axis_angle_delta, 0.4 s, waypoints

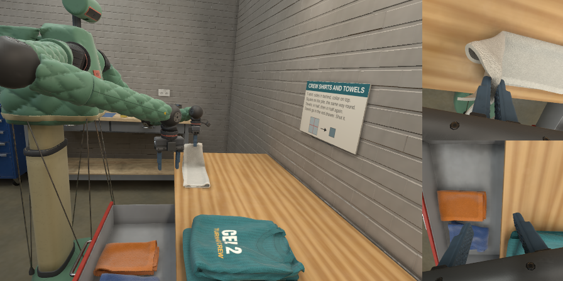R 534 -477 1023, 0 1 -100, 97 24 0, 60. L 695 105 957, 0 -13 -99, 0 -99 13, 8. Base. Camera 542 -1461 1387, 16 96 -24, 99 -14 7

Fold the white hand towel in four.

right position: 0.0 0.0 0.0
left position: 0.0 -6.7 3.4; rotation: 1.00 0.04 0.00 6.4; gripper: 0.5
base: 0.0 0.0 0.0
